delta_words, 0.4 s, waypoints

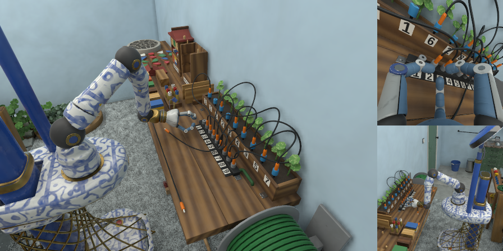R 12 673 924, 98 21 7, 9 -10 -99, 24, tips 0 -20 133, 17 10 132, -18 10 133. Base. Camera 750, -2 61 79, 100 3 0

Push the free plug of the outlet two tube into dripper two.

R left 43 up 29 away 10 tipaway 4 cw 6 tipleft 24 close 1t500500500i500500500m501500499 B500500500
